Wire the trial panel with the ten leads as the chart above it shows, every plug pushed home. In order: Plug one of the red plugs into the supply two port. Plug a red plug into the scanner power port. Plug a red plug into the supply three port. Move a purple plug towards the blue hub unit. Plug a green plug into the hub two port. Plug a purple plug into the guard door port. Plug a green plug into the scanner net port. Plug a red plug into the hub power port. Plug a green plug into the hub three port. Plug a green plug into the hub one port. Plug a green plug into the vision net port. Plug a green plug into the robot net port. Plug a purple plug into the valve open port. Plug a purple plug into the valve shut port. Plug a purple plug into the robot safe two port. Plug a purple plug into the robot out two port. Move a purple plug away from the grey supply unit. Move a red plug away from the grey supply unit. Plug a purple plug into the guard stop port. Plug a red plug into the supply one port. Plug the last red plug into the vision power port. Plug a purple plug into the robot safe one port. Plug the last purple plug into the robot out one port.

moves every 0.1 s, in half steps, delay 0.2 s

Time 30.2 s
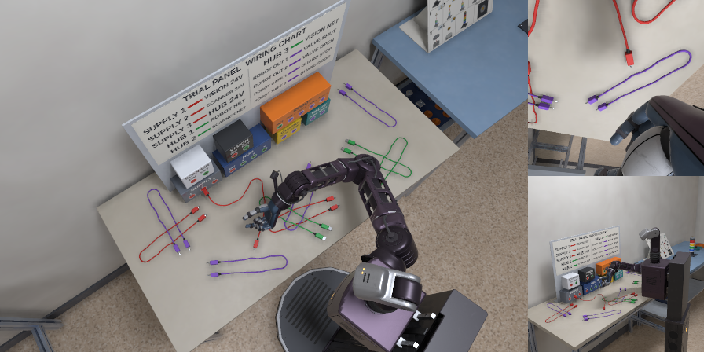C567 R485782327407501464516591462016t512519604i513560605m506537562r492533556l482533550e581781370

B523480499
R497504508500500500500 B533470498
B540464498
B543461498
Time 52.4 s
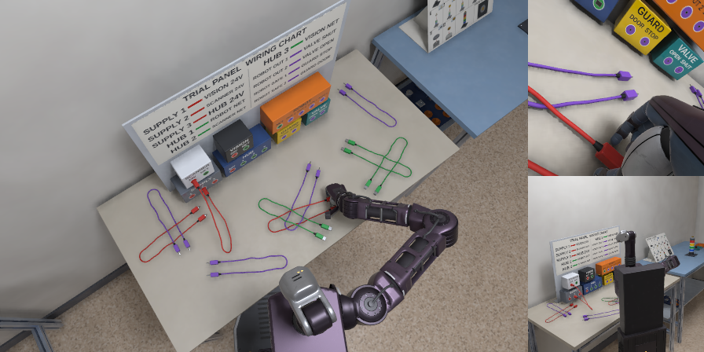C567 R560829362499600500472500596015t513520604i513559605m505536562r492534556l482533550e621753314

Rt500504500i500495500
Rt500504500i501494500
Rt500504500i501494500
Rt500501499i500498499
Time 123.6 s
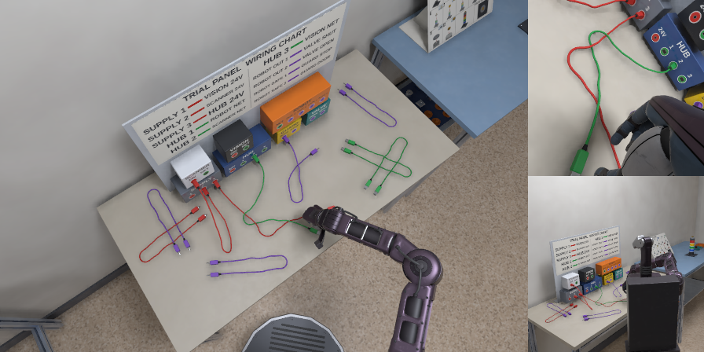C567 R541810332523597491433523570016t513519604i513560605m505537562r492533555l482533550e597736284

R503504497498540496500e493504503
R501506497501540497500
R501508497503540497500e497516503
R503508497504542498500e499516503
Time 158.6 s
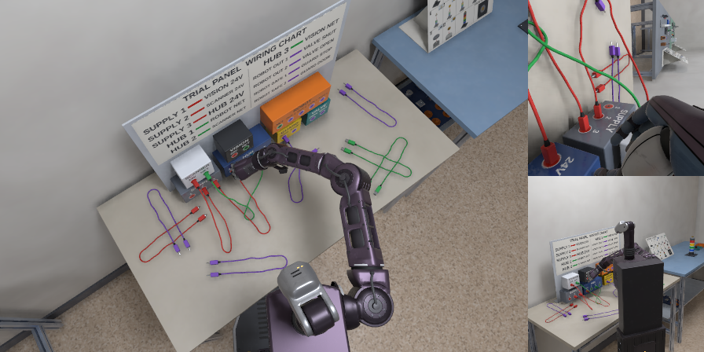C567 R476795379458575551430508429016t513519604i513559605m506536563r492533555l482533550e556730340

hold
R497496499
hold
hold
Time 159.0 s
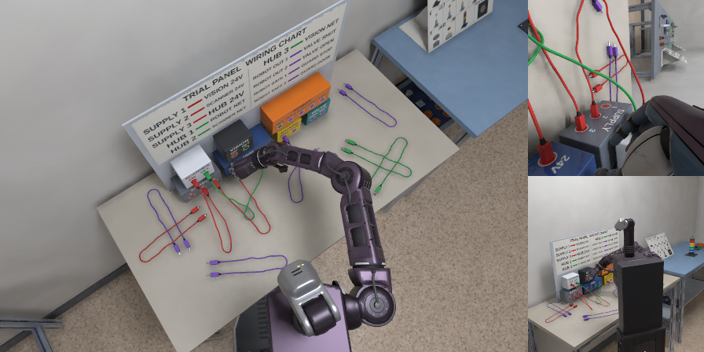C567 R476794379458575551430508429016t513519604i513559605m506536563r492533555l482533550e556727340

B500499501
B499495506
B499489513
B498482520
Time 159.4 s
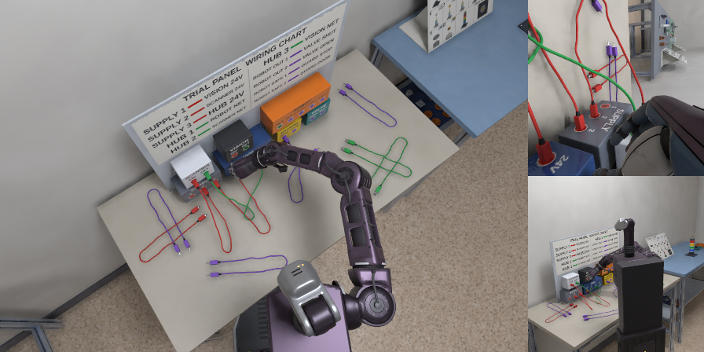C567 R475793379457575551430508429016t513519604i513559605m506536563r492533555l482533550e556727340

B497476527
B497469534
B497464540
B496458547
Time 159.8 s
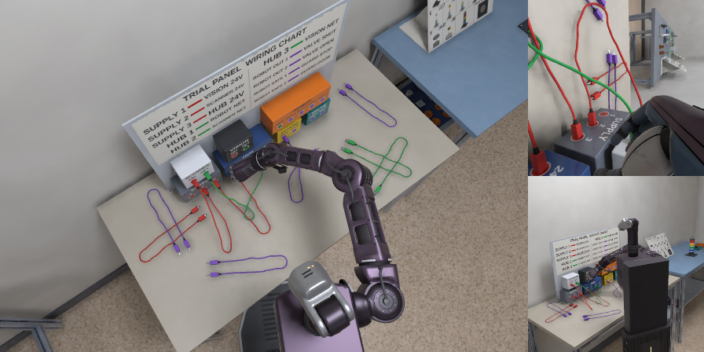C567 R474793375454575548435508425016t513519604i513559605m506536563r492533555l482533550e558727341

B496453553
B496448558
B496444563
B496440568
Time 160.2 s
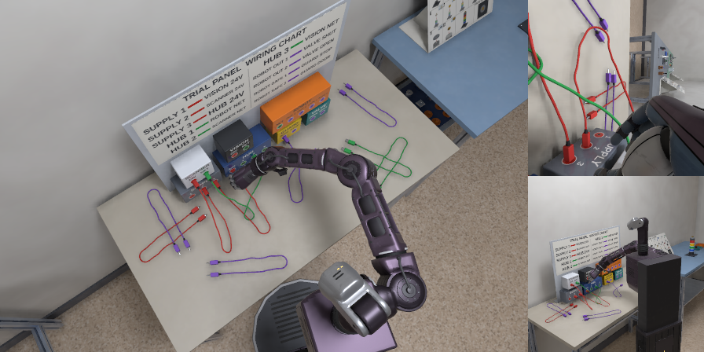C567 R474793368448575541446508416016t513519604i513559605m506536563r492533555l482533550e561727346

B496435572
B496434574
B496431577
B496429580
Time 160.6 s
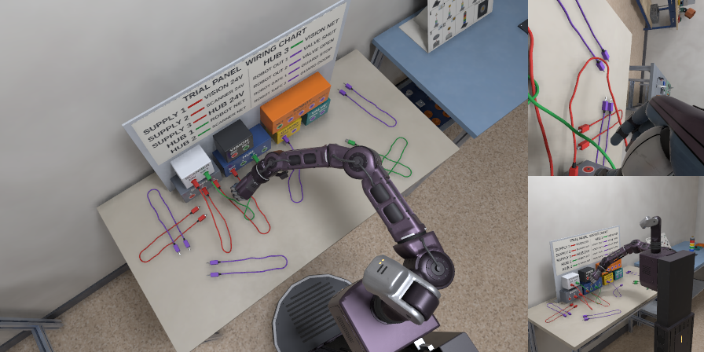C567 R476793356440575528466508406016t513519604i513559605m506536563r492533555l482533550e566727354

B496427582
B496427582
B496427582
B496428580
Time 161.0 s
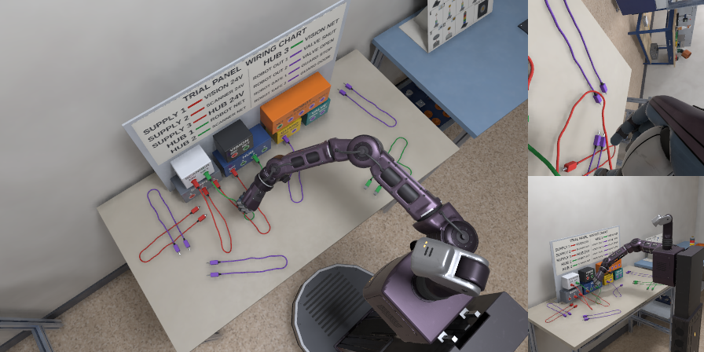C567 R481793344435575513489508401016t513519604i513559605m506536563r492533555l482533550e569727364

B496429579
R499500498 B496431578
B496433577
B496436572
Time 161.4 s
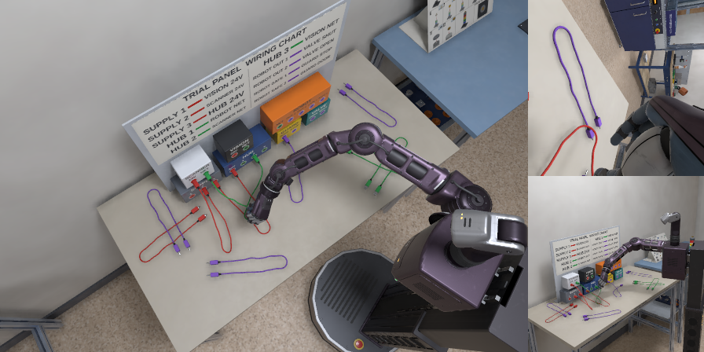C567 R487793335434575500509508401016t513519604i513559605m506536563r492533555l482533550e569727371

B496440567
B496443564
B496447560
B496452554
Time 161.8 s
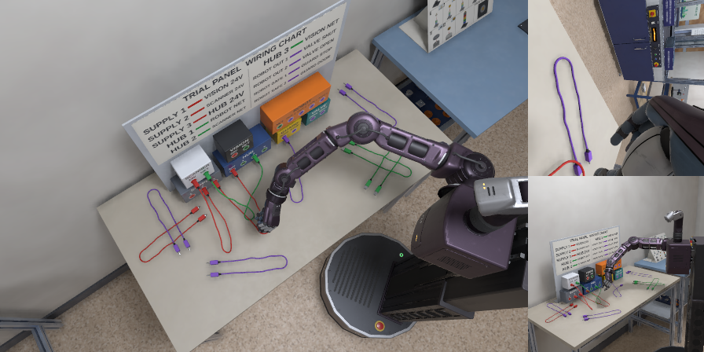C567 R495793328435575486530508405016t513519604i513559605m506536563r492533555l482533550e568727380

B496457548
B496464541
B497469535
B497475528
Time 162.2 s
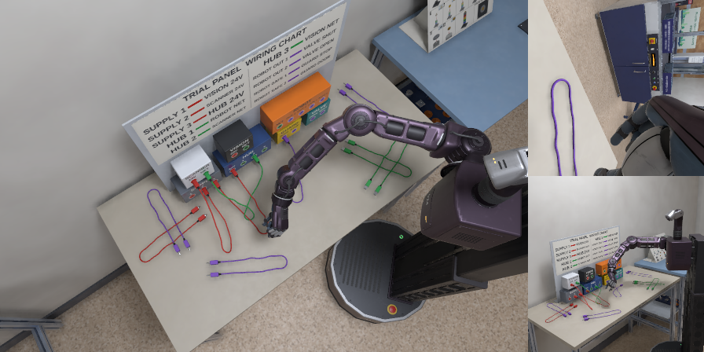C567 R502793323438575477544508410016t513519604i513559605m506536563r492533555l482533550e566727386

B498481521
B499488513
B499494506
hold
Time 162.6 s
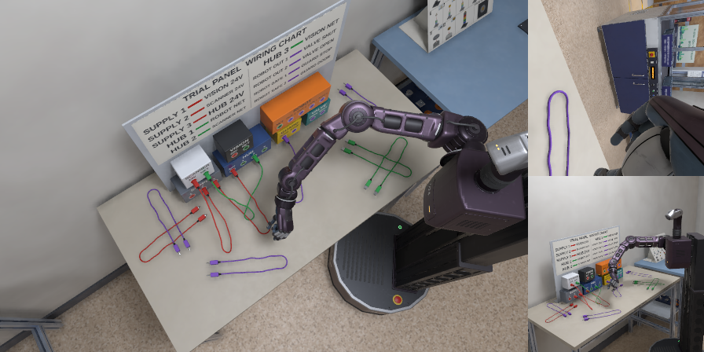C567 R505793321440575472550508414016t513519604i513559605m506536563r492533555l482533550e564727389

hold
hold
hold
R513502505495498498500
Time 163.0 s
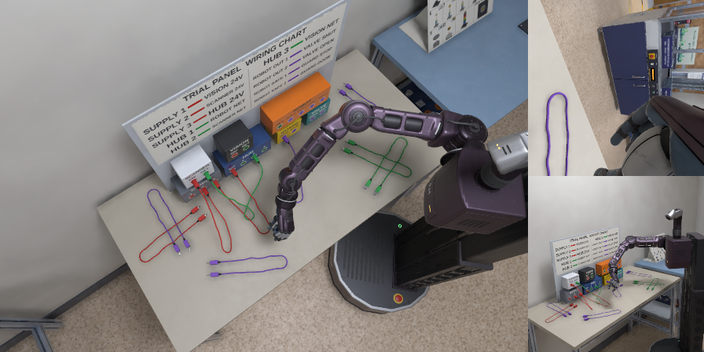C567 R506793321440575472551508414016t513519604i513559605m506536563r492533555l482533550e564727389

R529504512490498496500
R551510525479496491500
R569516532469494489500
R582520542464494487500
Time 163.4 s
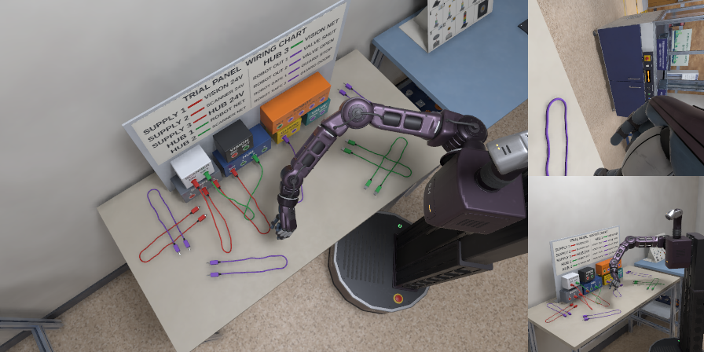C567 R509794322442575468552504415016t513519604i513559605m506536563r492533555l482533550e565728393

R588520546461494488500
R591522549461496490500
R594522550464496495500
R597524551467498498500
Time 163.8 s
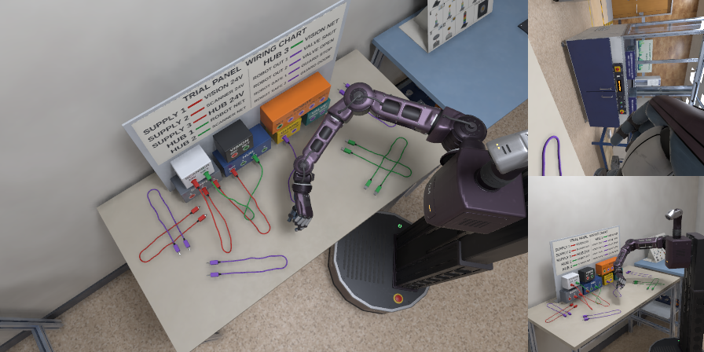C567 R527798332450568446554476419016t513519604i513559605m506536563r492533555l482533550e575743416

R597524551471500503500
R599526552476500505500
R602524554481500508500
R603524551489500509500
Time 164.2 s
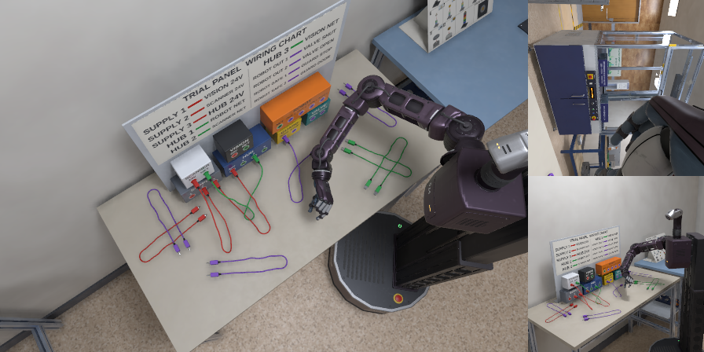C567 R546802342449555434555461426016t513519604i513559605m506536563r492533555l482533550e593756432

R600522550496500510500
R599520548502498514500
R601520552508496514500
R601520552512494514500
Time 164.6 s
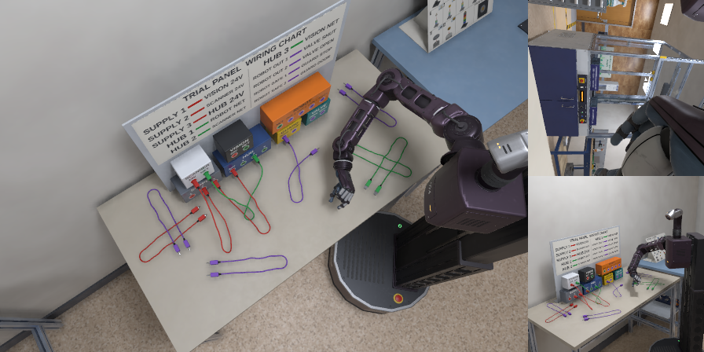C567 R565806353445548432557462427016t513519604i513559605m506536563r492533555l482533550e612759442

R599520552518492512500
R598520549522488512500
R595520548525486509500
R596522549527482508500
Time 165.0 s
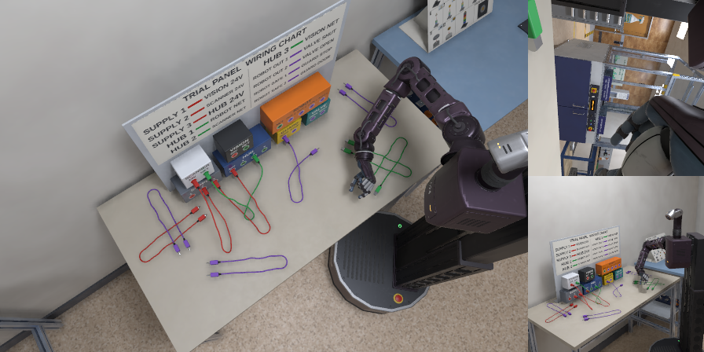C567 R582810363443549434563474427016t513519604i513559605m506536563r492533555l482533550e624755448

R593522548530478505500
R589522548529474503500
R580522543529474501500
R561518533523480499500
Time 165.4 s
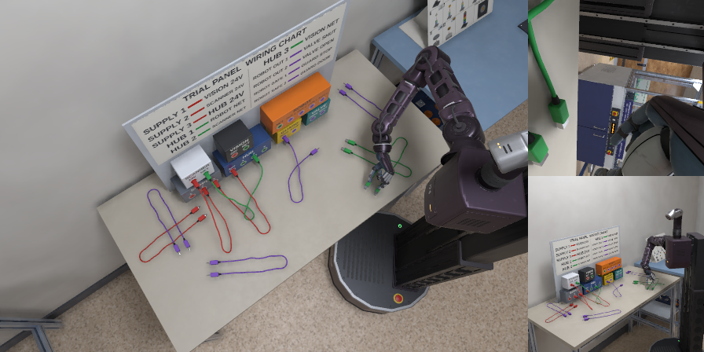C567 R603814374449559437574493433016t513519604i513559605m506536563r492533555l482533550e640744452

R541512522517486500500
R520506511508492499500
R506504504
hold
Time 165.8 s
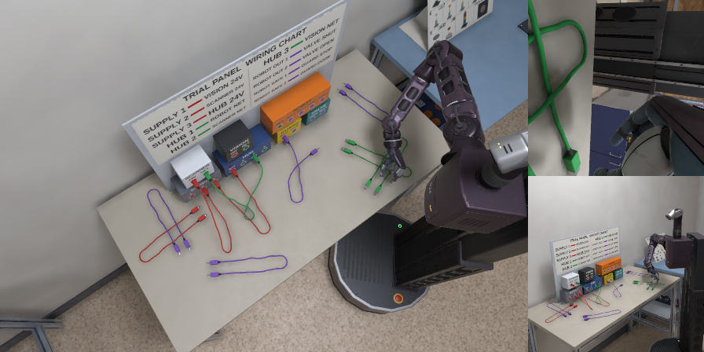C567 R613817379455566440580500440016t513519604i513559605m506536563r492533555l482533550e645741452

hold
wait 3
R497500497
hold
hold
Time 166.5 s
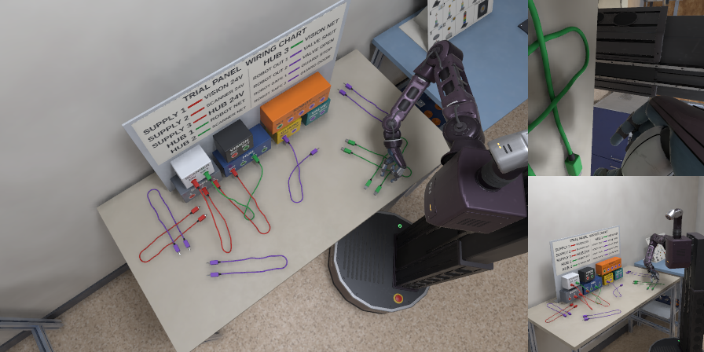C567 R613818379456566439581500441016t513519604i513559605m506536563r492533555l482533550e645741452

hold
R495508493
R488518486
R479532476502502499500
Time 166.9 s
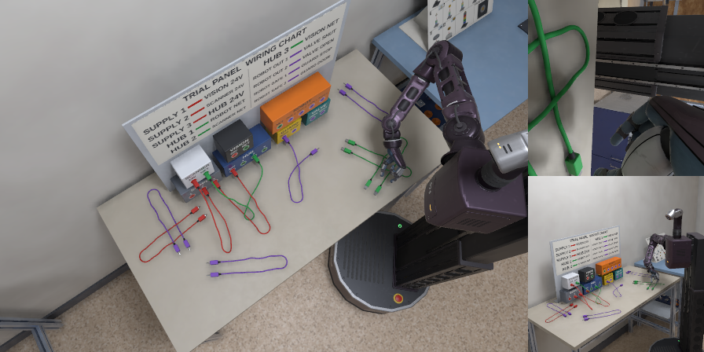C567 R613818379456566439581500441016t513519604i513559605m506536563r492533555l482533550e645741452

R473542472502504499500e446534494
R477542475
R482536483
R494526491
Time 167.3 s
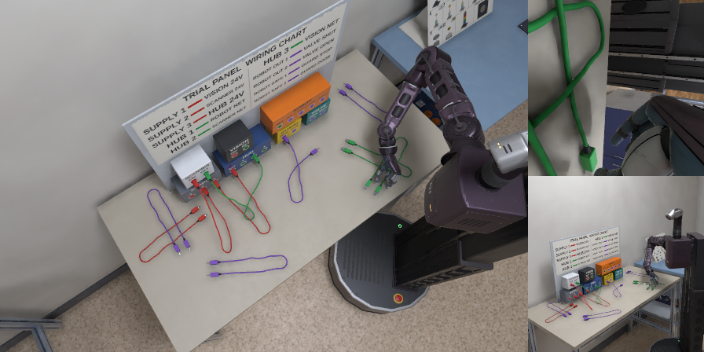C567 R608825375455567441580500440016t513519604i513559605m506536563r492533555l482533550e635748451

R498516496
hold
R499502498
hold
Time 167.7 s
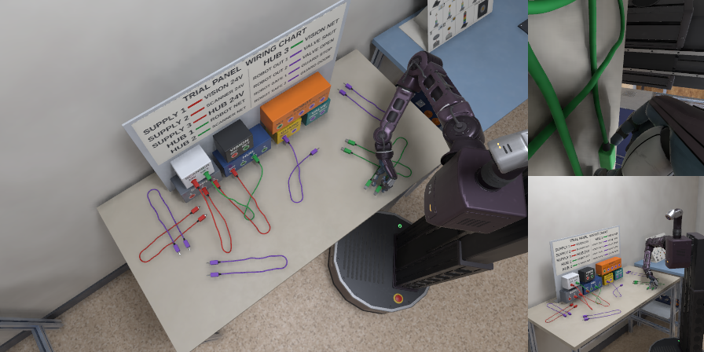C567 R607829374455567441580500440016t513519604i513559605m506536563r492533555l482533550e632750450

Rt500504500i500496500
hold
Rt500504500i500496500
Rt500504500i500496500
Ri500496500
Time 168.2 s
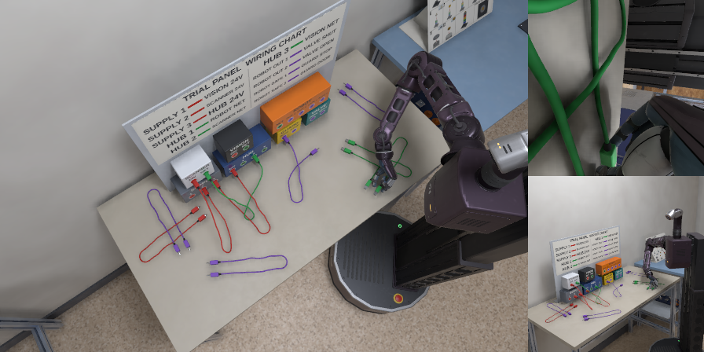C567 R607829374455567441580500440011t513522604i513556605m506536563r492533555l482533550e632750450

Rt500503500i500496500
Rt500504500i501496500
Rt500504500i501496500
Rt500502500i500498500
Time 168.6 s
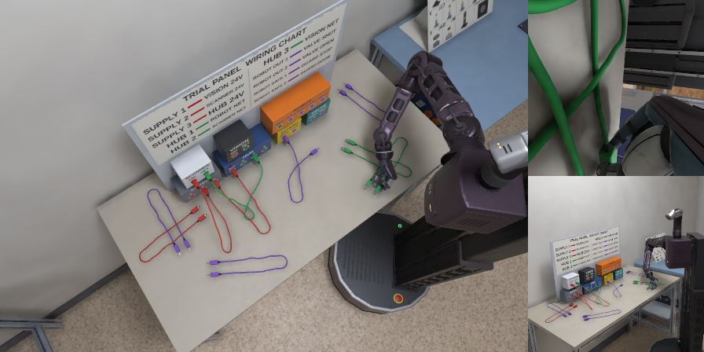C567 R607829374455567441580500440005t513526604i513552605m506536563r492533555l482533550e632750450

Rt500503499i500496499m500500499
Rt501508497i501491497m500500498r500501498l500500498
Rt501511496i502488495m500500497r500500497l501500498
Ri502489496m500500497
Rt501512496i502489496m500500497r500500498l501500498
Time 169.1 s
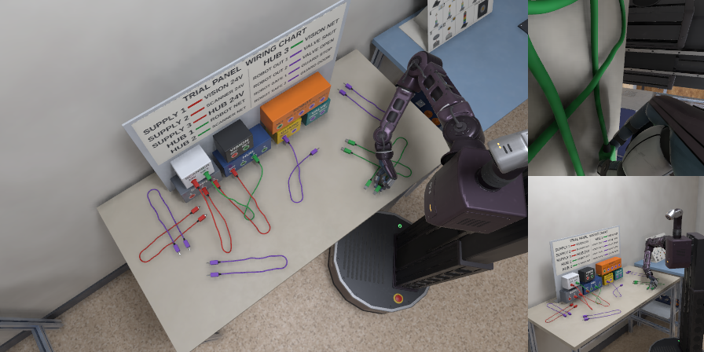C567 R607829374455567441580500440003t513527604i513550605m506536562r492534555l482533549e632750450

Rm500500497r500500498
Rt501512497r500500498l500500498
Rm500500497r500500498l500500498
hold
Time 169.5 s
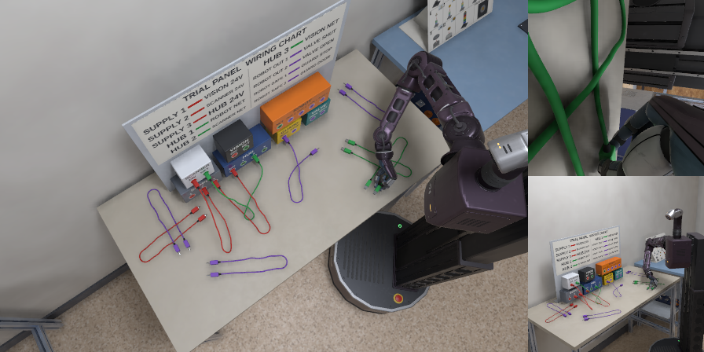C567 R607829374455567441580500440002t513528604i514549605m506536557r492533551l483533546e632750450

R499496498m500500497r499501498l500501498
R499490498
R499476498
R497462497500502500500m500501499r500501499l500501499
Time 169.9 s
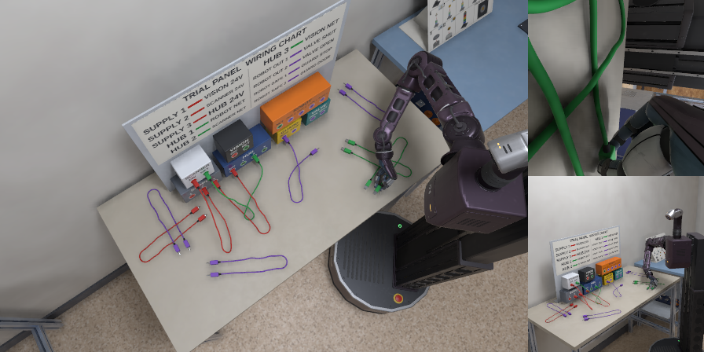C567 R607829374455567441580500440002t513528604i514549605m506536554r492534549l482534544e632750450

R486454497500508500500
R471454499500516500500
R452462498500524500500
R435474499500532500500
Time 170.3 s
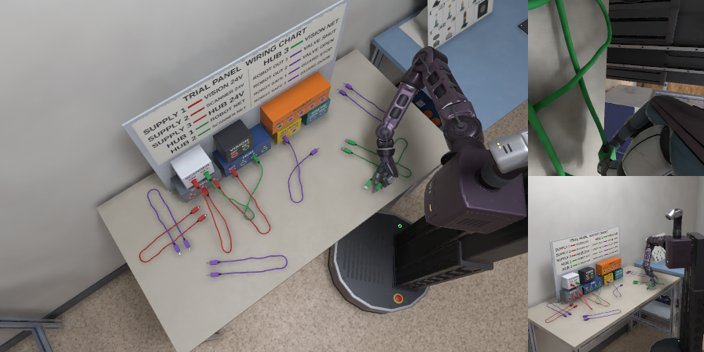C567 R605820374452567443577500436003t513528604i514549605m506537553r492535548l482535543e636746451

R426484500498538501500r500501499
R424486499498540501500
R424486499500540500500
R422486499500540500500
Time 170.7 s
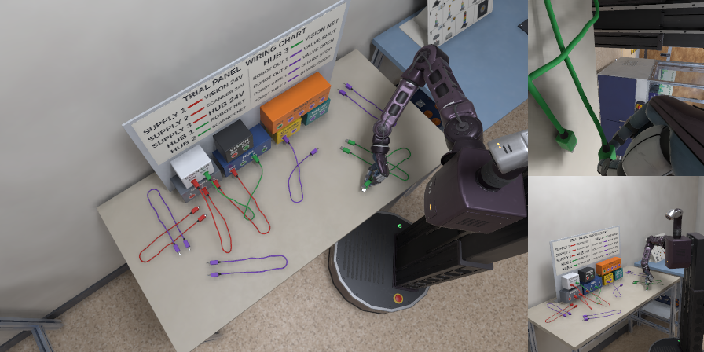C567 R593817374442567453562500422003t513528604i514550605m506537553r492535547l482535543e636745452

R422486499500540500500
R422486495500542500500
R423484491500542500500
R422484484498540501500e411470484
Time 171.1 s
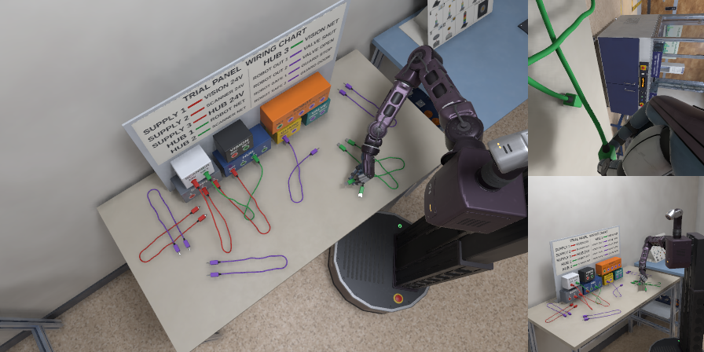C567 R576814375431567473536499407003t513528604i514549605m506537553r492536547l482535543e628745451

R423484482500540500500e414476479
R427486480501540502500
R430488481503538501500e432500472
R431488479501536502500e444510475
